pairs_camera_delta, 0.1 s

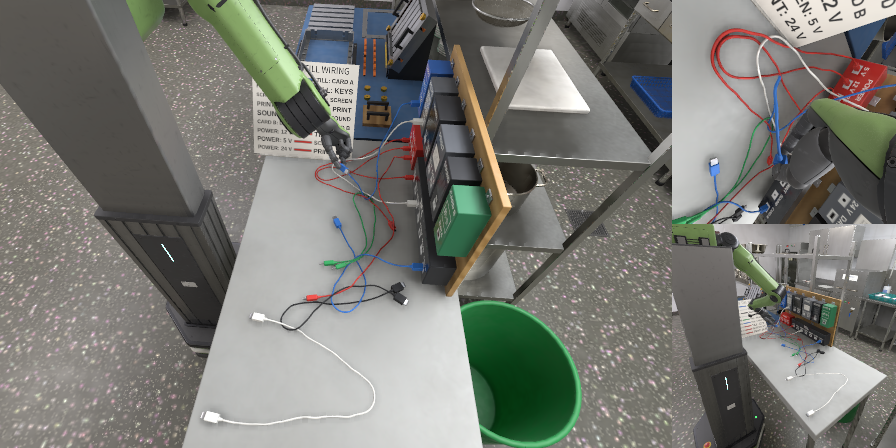R 15 -171 993, 26 95 -16, 64 -5 77, 3, tips 15 33 124, 16 57 126, 7 45 62, -10 43 56. Base. Camera 1628, 2 -61 -79

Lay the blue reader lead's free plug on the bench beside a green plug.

position x=+15 y=-18 z=+14 rotation rx=-1.7 ry=-7.1 rz=-4.1 grip=-3 thumb thumb_x=+2 thumb_y=+13 thumb_z=-3 index index_x=+2 index_y=-12 index_z=-4 middle middle_x=+0 middle_y=+0 middle_z=+1 ring ring_x=+0 ring_y=+0 ring_z=+0 | base forward=+0 left=+0 turn_left=+0.0
